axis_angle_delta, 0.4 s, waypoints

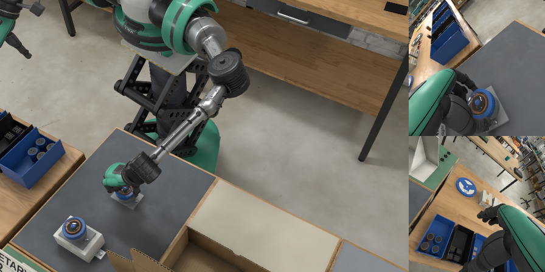R 560 15 1218, 0 0 -100, 100 0 0, 96, tips 15 -12 123, 21 106 124, 4 106 125, -13 107 122, -28 104 102. L 531 355 928, 2 1 -100, -14 99 1, 34, tips 16 -14 124, 16 -81 125, 6 -45 63, -10 -42 56, -22 -42 51. Base. Camera 913 952 2017, -48 -39 -78, -63 78 0

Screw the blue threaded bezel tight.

right position: 0.0 0.0 0.0
left position: -0.1 0.1 0.0; rotation: -0.07 -0.21 -0.97 52.6; gripper: 1.9; thumb: -0.2 -1.6 -0.2; index: 0.2 2.0 -0.3; middle: 0.0 0.0 0.1; ring: 0.0 0.0 0.0; little: 0.0 0.0 0.0
base: 0.0 0.0 0.0
